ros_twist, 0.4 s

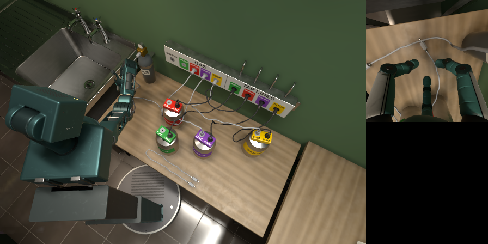R 594 22 132, 10 -3 -99, 30 -95 6, 42, tips 0 -29 152, 25 15 153, -25 15 153. Base. Camera -163 -321 1293, 41 1 -91, -3 -100 -2

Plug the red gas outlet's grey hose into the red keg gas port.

twist: {linear: {x: 0.000, y: 0.000, z: -0.086}, angular: {x: 0.00, y: 0.00, z: 0.00}}
gripper: {position: 0.042}
thumb: {thumb_x: 0.000, thumb_y: 0.000, thumb_z: 0.000}
index: {index_x: 0.000, index_y: 0.000, index_z: 0.000}
middle: {middle_x: 0.000, middle_y: 0.000, middle_z: 0.000}
cmd_vel: {linear: {x: 0.000, y: 0.000}, angular: {z: 0.000}}
